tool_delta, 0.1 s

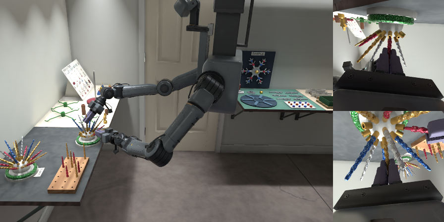R -456 690 1458, -55 69 -47, 65 1 -76, 9. L -372 737 1400, -77 12 63, -64 -11 -76, 8. Base. Camera 1594, 1 39 92, 100 -3 0

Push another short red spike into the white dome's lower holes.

R504503502499500500491 L503499504500500500492 B500500500
